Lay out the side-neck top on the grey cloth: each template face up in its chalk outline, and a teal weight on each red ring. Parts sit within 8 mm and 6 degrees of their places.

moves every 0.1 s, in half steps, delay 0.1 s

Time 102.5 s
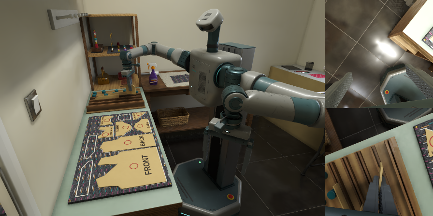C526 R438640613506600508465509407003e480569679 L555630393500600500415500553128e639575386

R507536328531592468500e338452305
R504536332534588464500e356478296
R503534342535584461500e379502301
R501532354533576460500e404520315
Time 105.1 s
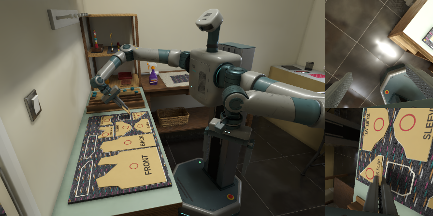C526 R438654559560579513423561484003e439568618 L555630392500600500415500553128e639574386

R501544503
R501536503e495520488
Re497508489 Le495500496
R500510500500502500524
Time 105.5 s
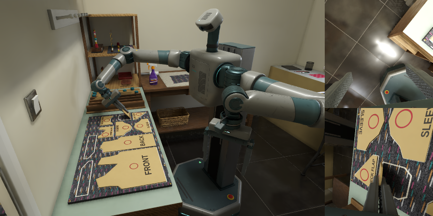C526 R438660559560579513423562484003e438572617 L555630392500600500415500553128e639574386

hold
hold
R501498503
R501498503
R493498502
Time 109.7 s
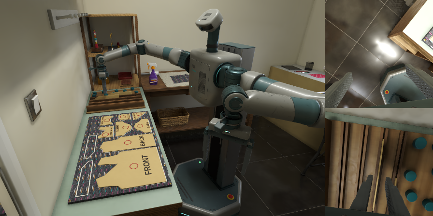C526 R383650633500600500480500598030e461565661 L555630393500600500415500553128e639575386

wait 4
R503496499
hold
hold
R502510501
R502526501
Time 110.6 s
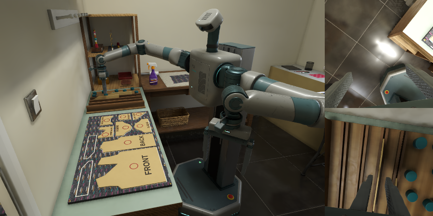C526 R383650633500600500480500598030e461565661 L555630393500600500415500553128e639575386

R502548501
R502562501
R503560499
R503548499
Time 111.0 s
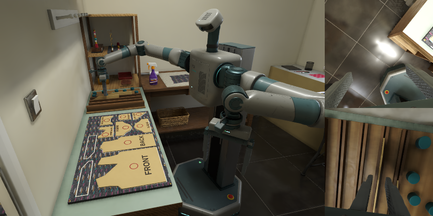C526 R383656633500600500480500598030e460568661 L555630393500600500415500553128e639575386

R503528499
hold
hold
hold
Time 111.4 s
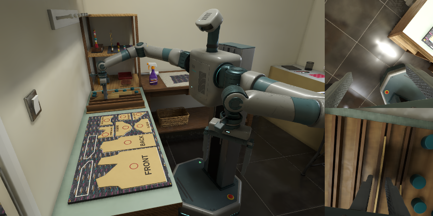C526 R383662632500600500480500598030e460570660 L555630393500600500415500553128e639575386

R502498501500500500470
hold
hold
hold
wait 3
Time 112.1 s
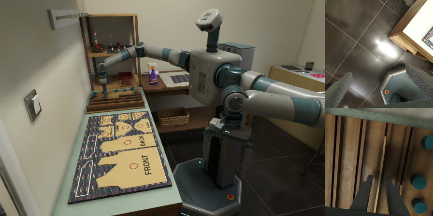C526 R383663632500600500480500598029e460570660 L555630393500600500415500553128e639575386

hold
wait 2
R502482501
R502462501e502484501
R501426498e507472504
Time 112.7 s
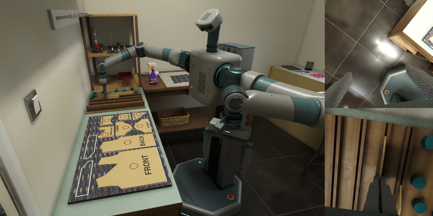C526 R383662632500600500480500598003e460570660 L555630393500600500415500553128e639575386

R502398494500498500500e506458502
R505388478500494500500
R507392456500488500500
R509416423500478500500
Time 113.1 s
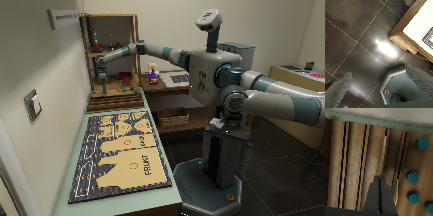C526 R383650632500600500479500598003e461565661 L555630393500600500415500553128e639574386

R510440394502470501500
R512470361502460501500e463472445
R515492337504454501500
R518506321503450503500
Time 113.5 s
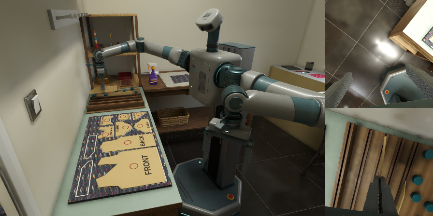C526 R384639617499600501465499594003e459560657 L555630393500600500415500553128e639574386

R520514314505446506500e445484408
R521516312505446506500e444486397
R519518311506446508500e442488384
R519518311507446511500e445486374
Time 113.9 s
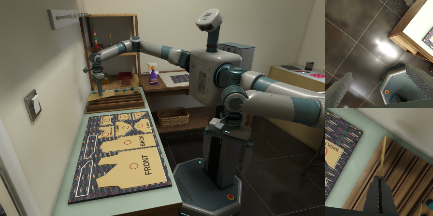C526 R386641589497600503441495581003e450557643 L555630393500600500415500553128e639574386

R521518310507446513500
R521518310507446517500
R523518310507446519500e463492363
R523520312507446525500
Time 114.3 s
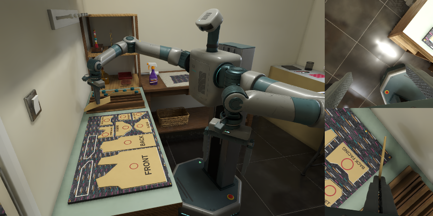C526 R388643560489599506421488560003e442555624 L555630392500600500415500553128e639574386

R525518311508446530500
R525520311509446532500
R525520311510446535500e490502342
R524520313510446536500e498508338
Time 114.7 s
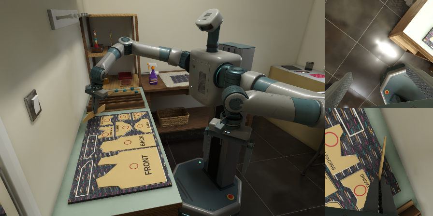C526 R391647530474596506410473534003e438554602 L555630392500600500415500553128e639574386

R524520315507446538500e507508341
R523520319505448537500
R522520329503450537500
R520516349503456532500
